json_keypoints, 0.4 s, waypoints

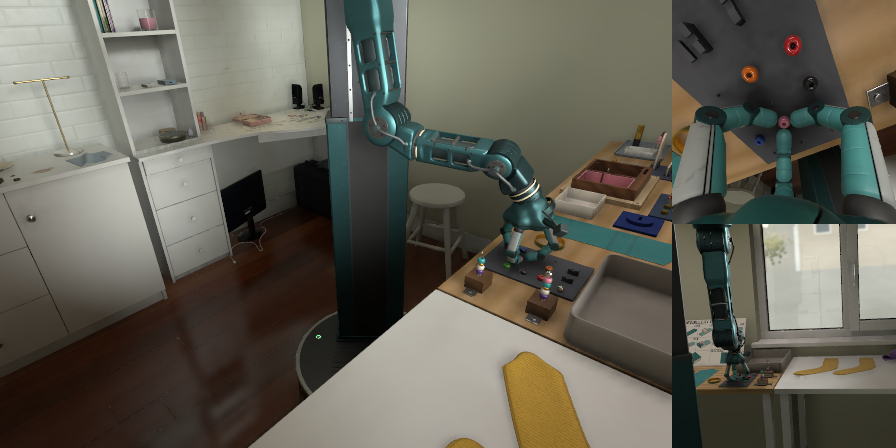R 249 334 9, 0 0 -100, -21 -98 0, 18, tips 0 -17 136, 15 9 136, -14 8 136. Base. Camera 1019 -12 501, -89 -7 -45, -6 100 -5
{"arm": {"points": [248.8, 334.1, 129.2, 252.6, 352.0, 9.1, 244.9, 315.2, 9.3], "thumb": [0.0, -17.5, 136.4], "index": [14.7, 8.5, 136.2], "middle": [-14.5, 8.4, 136.2]}, "base": [0.0, 0.0, 0.000]}

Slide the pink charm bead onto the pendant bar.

{"arm": {"points": [248.9, 334.0, 129.1, 251.8, 347.3, 9.1, 246.1, 319.8, 9.2], "thumb": [0.0, -12.5, 136.4], "index": [10.8, 6.5, 136.2], "middle": [-10.5, 6.3, 136.2]}, "base": [0.1, 0.0, 0.000]}
